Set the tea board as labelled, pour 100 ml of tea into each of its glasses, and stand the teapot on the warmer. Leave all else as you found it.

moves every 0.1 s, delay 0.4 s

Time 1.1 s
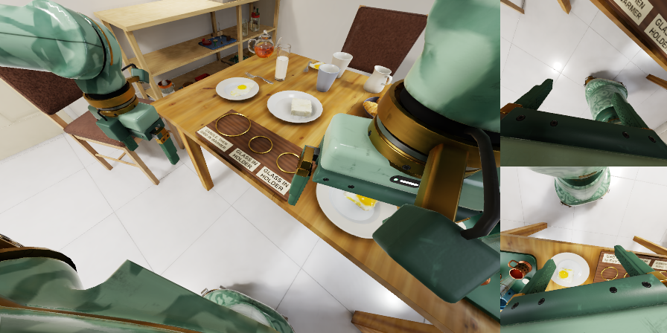C554 R529558268500600500406500533110e598519264 L442578311499600500594501465110e378507279 E520553

hold
R500497499e501491496 L500496499e504487497
R499489498e501476489 L500489499e511465492
R500480497501500500500e501464483 L500480498501500500500e516450488
R500475497e500460481 L499474498e517448486
R499476499e499465483 L499475499e514456489
R499478500500500500500e499470486 L500478500e511463493
R500479501e499471486 L500480500e510466495
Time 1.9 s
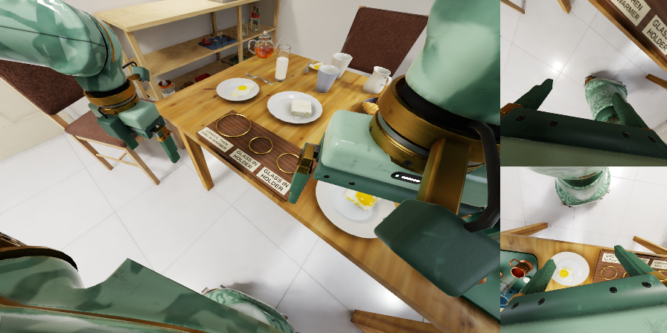C554 R529557269500600500406500533110e599517263 L442577312499600500594501466110e381503279 E520553

R501480500e499472487 L500480500e510468496
R500481500e498474488 L500481500e510470497
R500486501e499477490 L500486501e510473500
Re500485493 Le508482502
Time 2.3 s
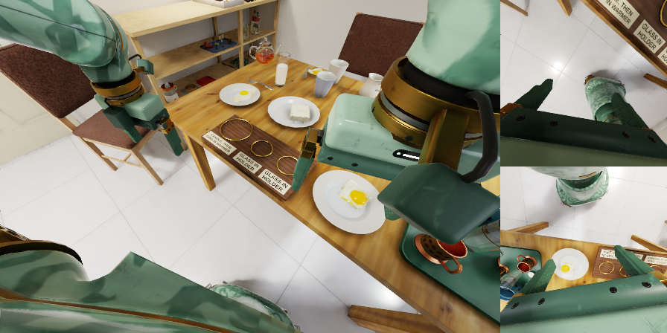C554 R530556273500600500406500533110e601511260 L444576316499600501594501466110e389493279 E520553

R501499501
R501500500499500500500
hold
R499498499
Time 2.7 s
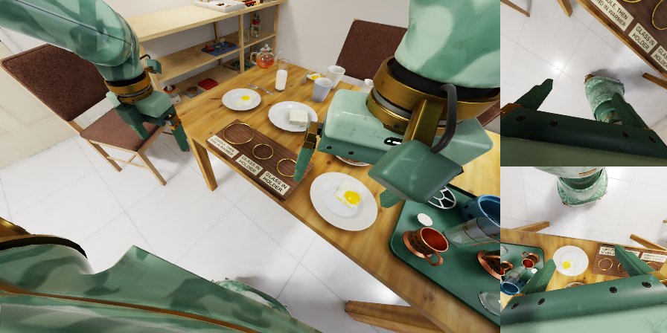C554 R532559278500600500406500533110e601508260 L445579321499600501594501466110e396487283 E520553

E499500
E485498
E458495
E424491
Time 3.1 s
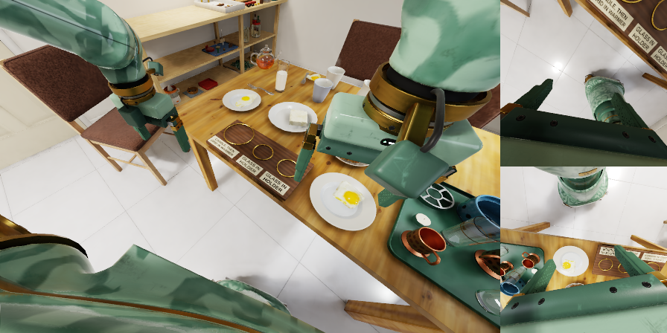C554 R532559278500600499406501533110e602508259 L445579321499600501594501466110e396487283 E520553

E393487
E372484
E365484
E373485
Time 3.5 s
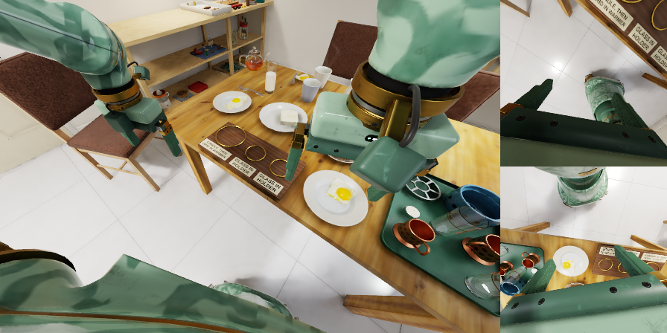C554 R527559281501600499403501524110e598508269 L437579315499600501597501475110e391488273 E515553

E395487
E429491
hold
hold
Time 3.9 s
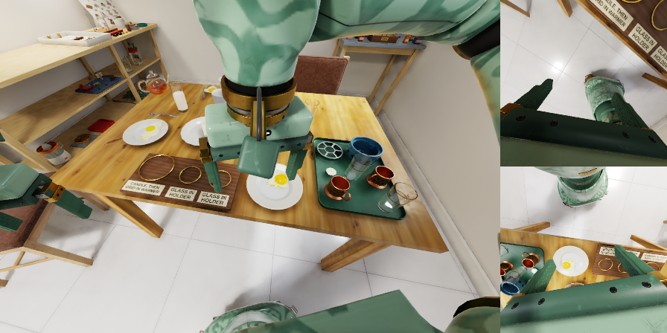C550 R497560287501600500404501472110e564509312 L401581271499600500596501527110e384489212 E485549

hold
hold
hold
hold
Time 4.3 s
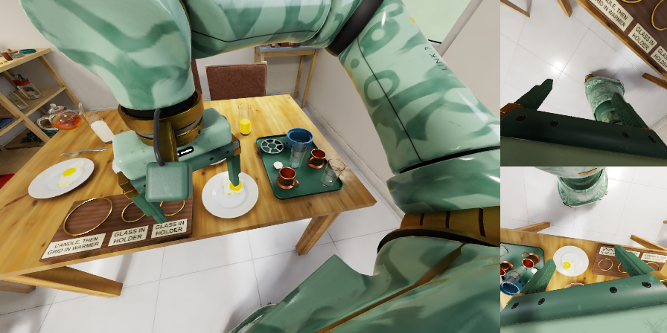C548 R479561284501600500417501444110e536510328 L393582239499600500584501555110e394490177 E467547

R501500501500501501460 L500500499
R506501509500504501460 L495503493e495509490
R512503518500507500460 L488506484e490519479
R520506529500512500468 L481510475500500499500e491523470
R527508538500516500500 L477512470e495523469
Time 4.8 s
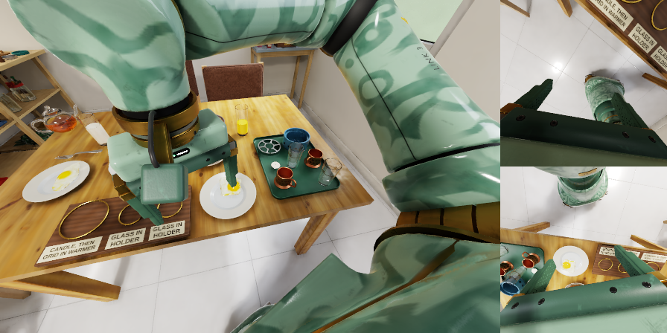C548 R479561283501600500417501444108e535510328 L393582238499600500583501556110e394490176 E466547

R532509543500518500500 L481510474499500500500
R535509544500519500500 L486507481
R538509543501519500500 L492504489
R540509540501518500500
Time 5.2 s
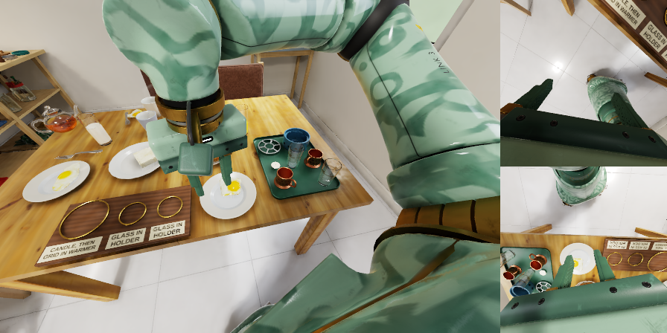C548 R485564293500600500411500455038e544512331 L387585231500600500583500556110e392496168 E466547

R543508537501517500500
R545508534500517499500
R548508531500517499500
R549509528501517499500
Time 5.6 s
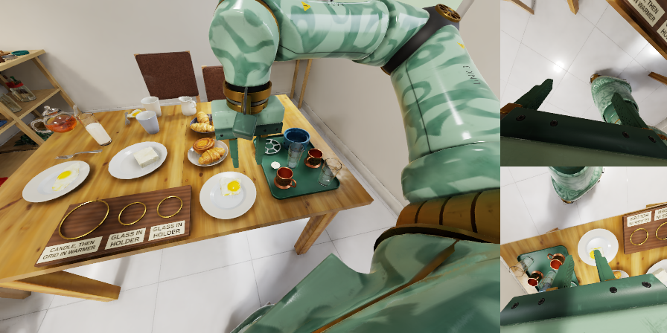C548 R500568312499600499402499482038e567519332 L381588224500600500583500556110e391502160 E466547

R551509525501518499500
R552509523501519500500
R553509519501519500500
R554509517501519499500
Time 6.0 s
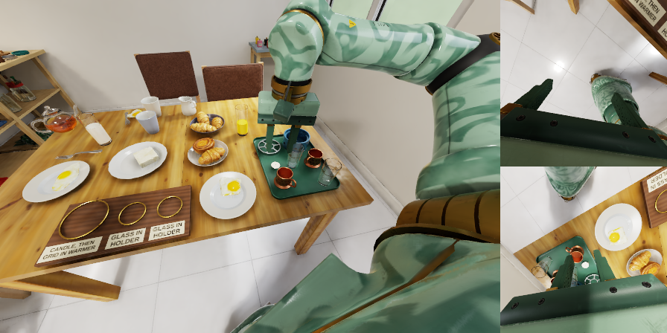C548 R519571326499600499400499507038e588526325 L381588224500600500583500556110e391502160 E466547

R553509518500520499500
R552510519500520499500
R551510522500520499500
R550510526500520499500e511514480
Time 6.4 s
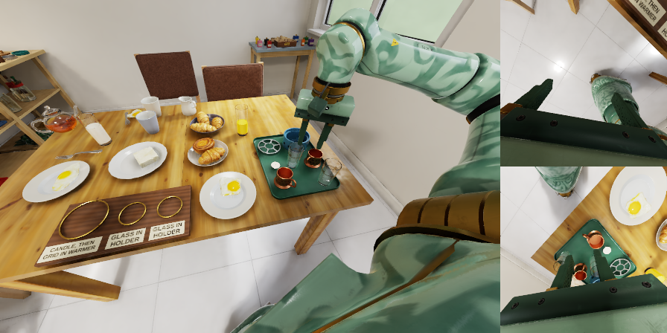C548 R544576336499600500407499537038e610538310 L381588224500600500583500556110e391502160 E466547

R549509529500519499500e507511487
R548509531501519499500
R547509532501519499500
R547510533501520499500
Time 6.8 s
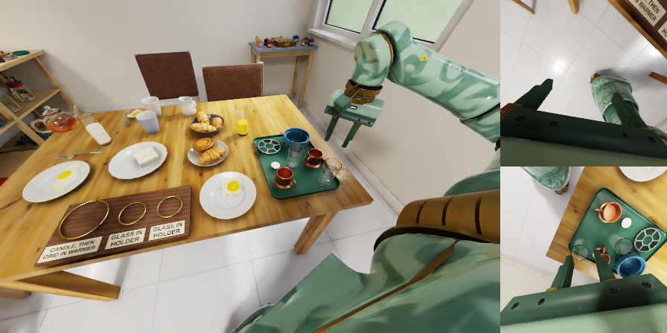C548 R563580344499600500420499559038e617544301 L381588224500600500583500556110e391502160 E466547

R546509533501520499500
R546509533501519499500
R545509532500518499500
R542508530501517500500
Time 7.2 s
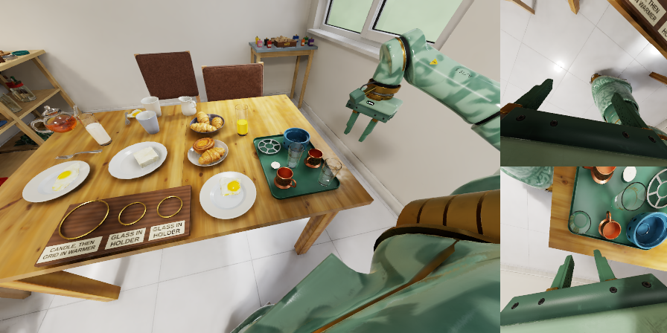C548 R585585359499600500442500582038e619547297 L381588224500600500583500556110e391502160 E466547

R533506524501514499500
R523503516501510499500
R512501509
hold
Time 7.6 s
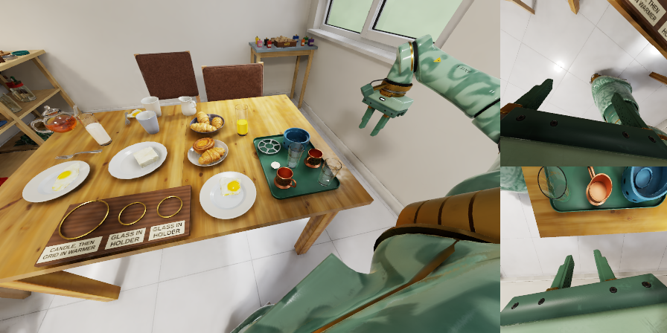C548 R604589372499600500467500594038e617544302 L381588224500600500583500556110e391501160 E466547

hold
hold
hold
hold
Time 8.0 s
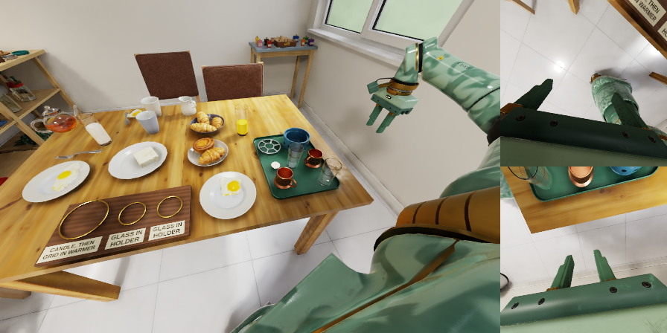C548 R611590376500600500475500597038e615543304 L381588224500600500583500556110e391501160 E466547

B502502500
B506505501
B511509502
B515512502
B519515502
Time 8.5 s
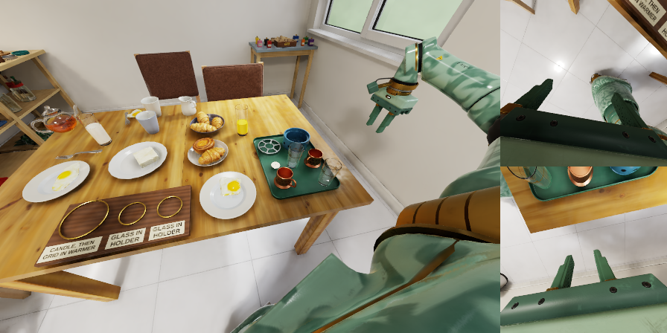C548 R610590376500600500475500597038e615543304 L381588224500600500583500556110e391501160 E466547

B522518503
B525521503
B527522503
B529523504
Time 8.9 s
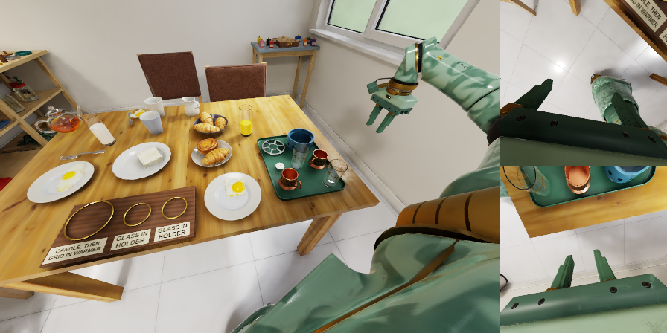C548 R610590376500600500475500597038e614543304 L381587224500600500583500556110e391501160 E466547

B529523504
B529524504
B529523504
B527522503
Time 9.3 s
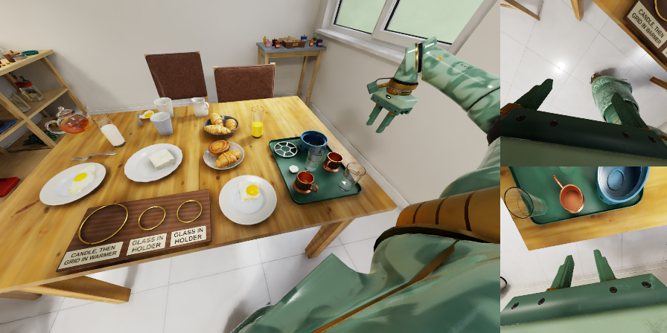C548 R610590376500600500475500597038e613543305 L381588224500600500583500556110e390501160 E466547

B525520503
B522518503
B519515503
B515512502
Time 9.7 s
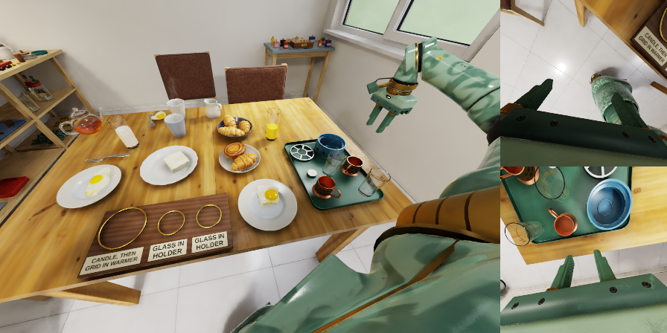C548 R610590376500600500475500597038e615543305 L381588224500600500583500556110e391501160 E466547

B510509501
B506505500
hold
hold
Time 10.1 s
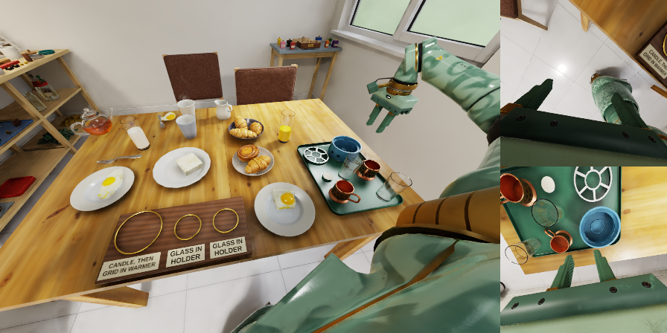C548 R610590376500600500475500597038e614543305 L381588224500600500583500556110e391501160 E466547

hold
hold
hold
hold
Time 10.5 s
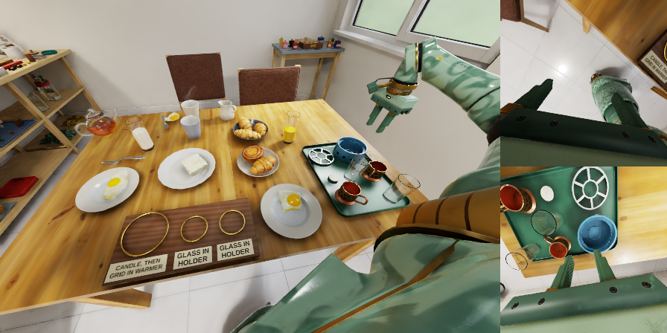C548 R610590376500600500475500597038e615543304 L381588224500600500583500556110e392501160 E466547

hold
R500510500
R499522500
R499534500
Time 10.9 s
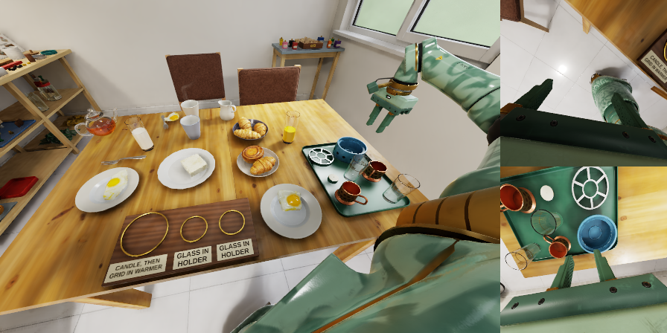C548 R610590376500600500475500597038e615543304 L381588224500600500583500556110e391501160 E466547

R500540500
R500535500
R500526500
R500513500
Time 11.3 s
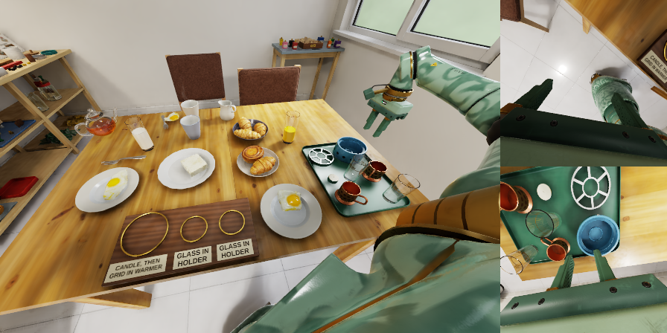C548 R610599376500600500475500597038e615543304 L381588224500600500583500556110e391501160 E466547

hold
hold
hold
hold
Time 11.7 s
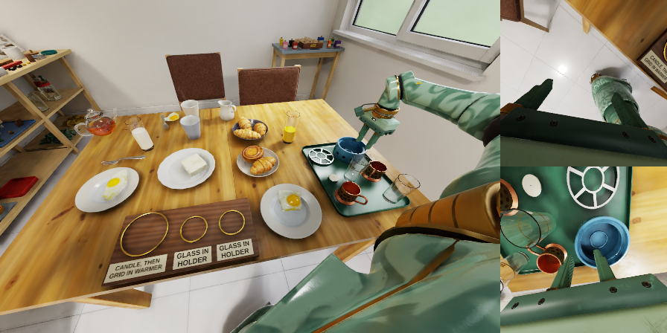C548 R610610377500600500475500597038e614544305 L381588224500600500583500556110e391501160 E466547

R503508494
R505518490
R504528491499500500500
R502534495
R501530498
R501521499
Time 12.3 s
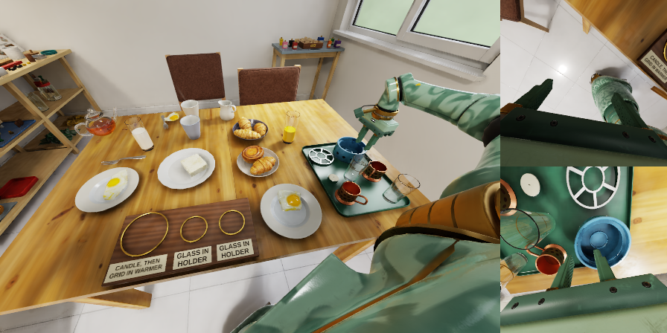C548 R611613375500600500475500597038e615545304 L381588224500600500583500556110e391501160 E466547

R500510500
R500503500
hold
R500499500501500500462
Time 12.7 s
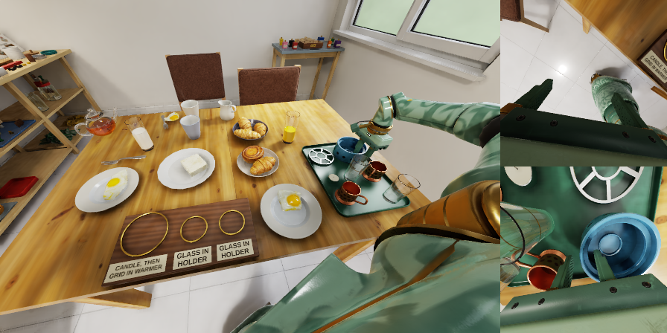C548 R612625373500600499475501597038e614545305 L381588224500600500583500556110e391501160 E466547

hold
hold
hold
hold
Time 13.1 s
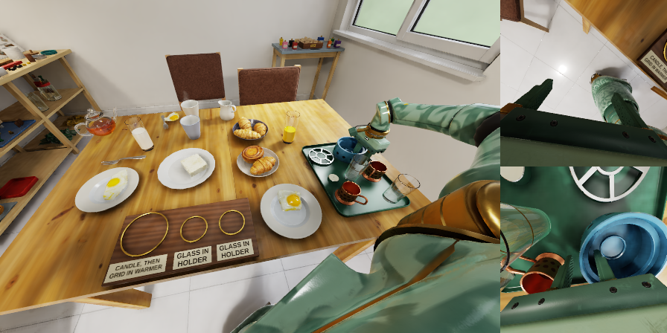C548 R612627373500600499475501597038e613545306 L381588224500600500583500556110e391501160 E466547

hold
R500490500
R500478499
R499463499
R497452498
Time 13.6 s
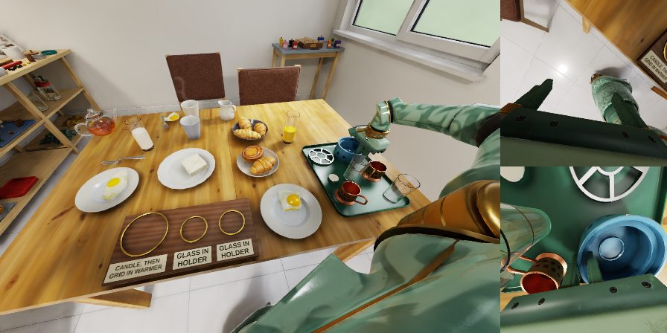C548 R612627373500600500475500597013e613545306 L381588224500600500583500556110e391501160 E466547

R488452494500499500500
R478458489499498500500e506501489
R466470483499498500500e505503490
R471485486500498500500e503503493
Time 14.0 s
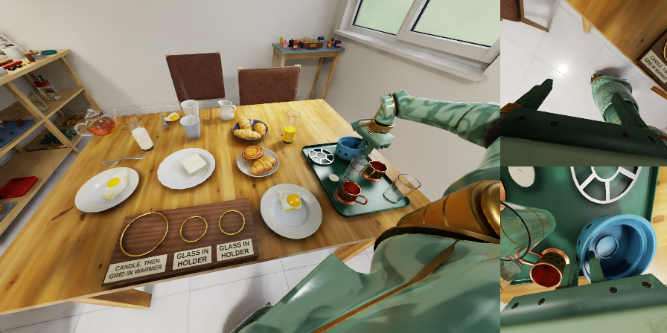C548 R612619373500600500475500597019e615545303 L381587224500600500583500556110e391501160 E466547

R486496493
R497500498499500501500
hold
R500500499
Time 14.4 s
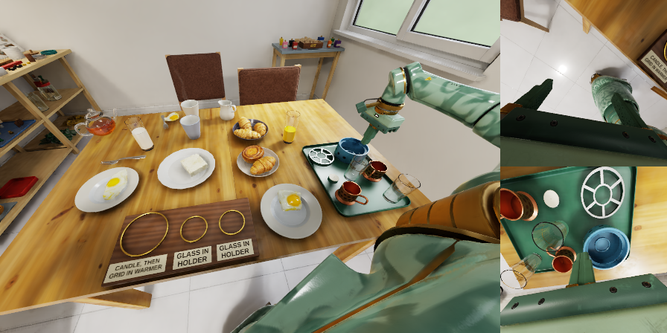C548 R603601369500600500473500596000e619545298 L381587224500600499583500556110e392501160 E466547

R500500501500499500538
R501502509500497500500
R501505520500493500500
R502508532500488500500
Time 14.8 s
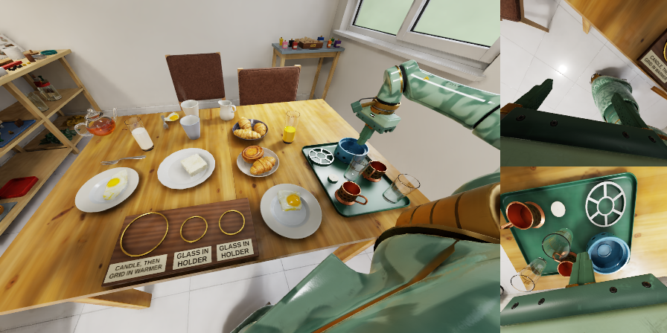C548 R599600367500600500472500596000e619545298 L381588224500600500583500556110e391501160 E466547

R503510542501484500500
R503511547501483500500
R502512545501484499500
R501514532501488499500
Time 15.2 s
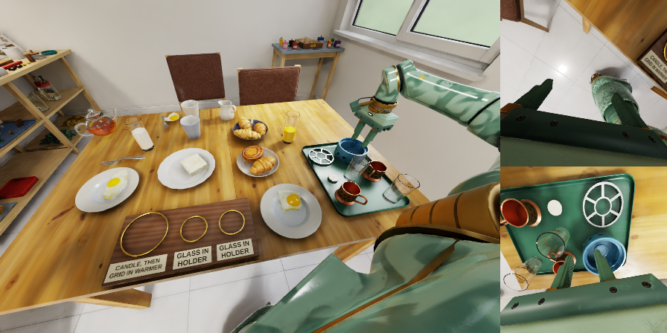C548 R599602371500600500467500595038e617544302 L381588224500600500583500556110e391501160 E466547

R501515517501493500500
R502509507
hold
hold
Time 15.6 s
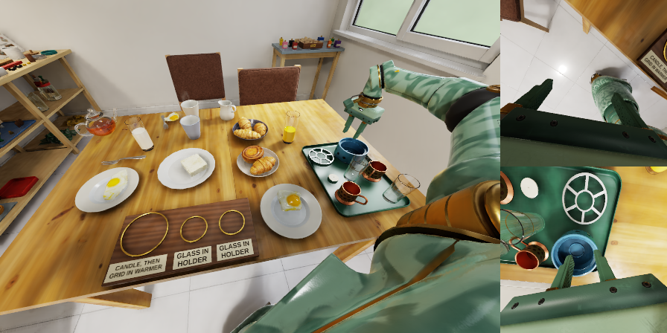C548 R600607392500600499444501583038e598542321 L381588224500600500583500556110e391501160 E466547

hold
hold
hold
hold
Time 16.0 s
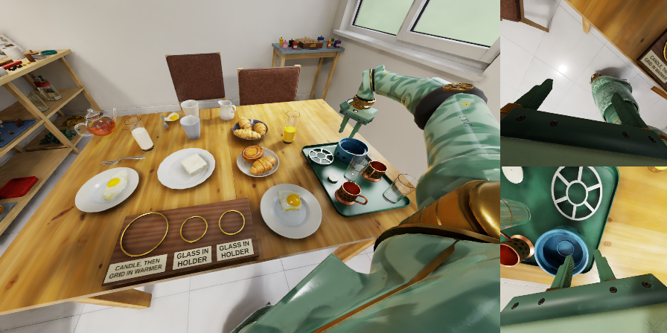C548 R601611395500600500441500581038e594543324 L381587224500600500583500556110e391501160 E466547

R501499499
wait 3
R502509501
R503520502
R502531502
R501535501
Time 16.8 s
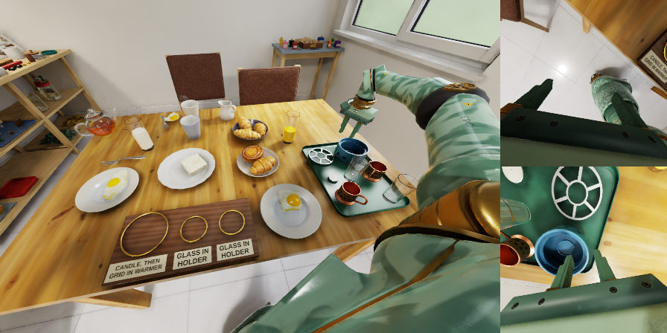C548 R601610394500600500441500581038e595543323 L381588224500600500583500556110e391501160 E466547

R501531501
R501521500
R500510500
R500502500500500499500
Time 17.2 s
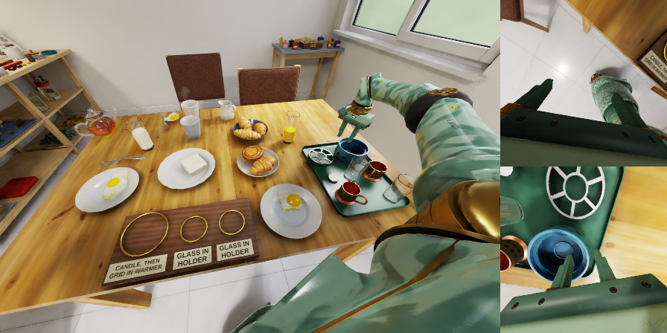C548 R602618395500600500441500581038e592547325 L381588224500600500583500556110e391501160 E466547

hold
R500499500500500500462
hold
R500500499
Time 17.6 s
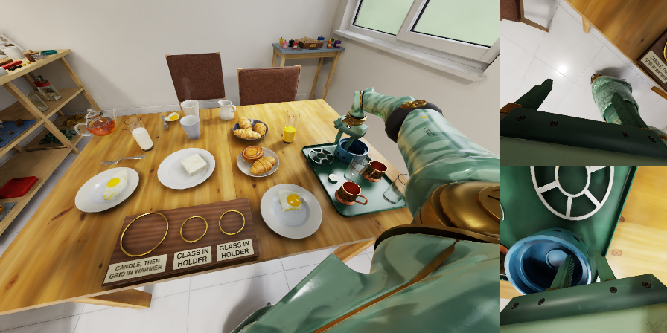C548 R602628395500600500441500581038e587553327 L381588224500600500583500556110e391501160 E466547

hold
hold
hold
R501496500
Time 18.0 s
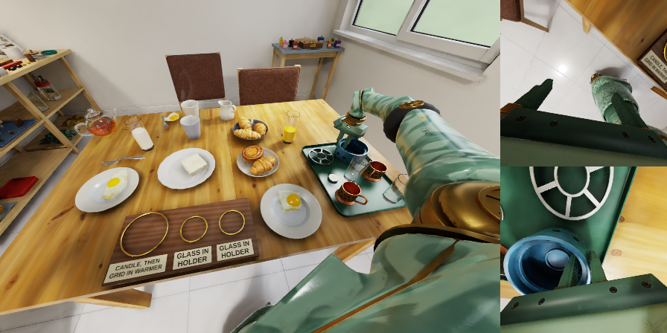C548 R602628395500600500441500581013e586554327 L381588224500600500583500556110e391501160 E466547

R501492500
R501489500
R500489499
R499491499
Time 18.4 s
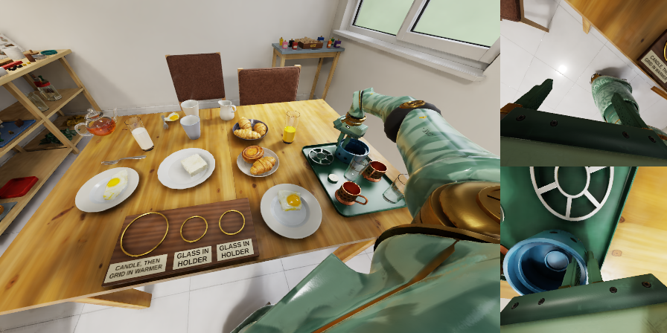C548 R602628395500600500441501581013e586553327 L381588224500600500583500556110e391501160 E466547

hold
hold
R500499499
hold
